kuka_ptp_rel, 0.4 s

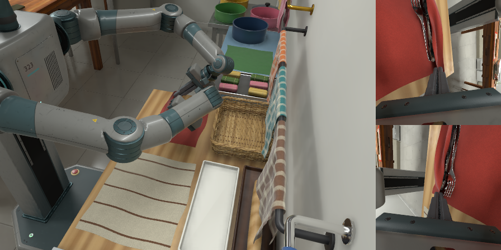R joints 81 -1 -90 62 122 -105 -22, 497 85 856, -70 0 -71, 71 -1 -70, 2. L joints 88 42 -102 82 120 -111 -48, 502 317 856, -71 0 -71, -71 0 71, 3. Torso joints 625. Base. Camera 779 -694 1616, -16 73 -67, 97 24 3

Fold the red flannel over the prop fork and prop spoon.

R: PTP_REL {A1 -0.46, A2 -1.59, A3 -0.19, A4 -5.24, A5 0.26, A6 -2.33, A7 -2.90}
R: GRIP(4.6)
L: PTP_REL {A1 1.90, A2 -2.16, A3 -4.79, A4 -3.64, A5 2.25, A6 0.75, A7 -3.16}
L: GRIP(5.7)
SET_torso({t1 -0.9})
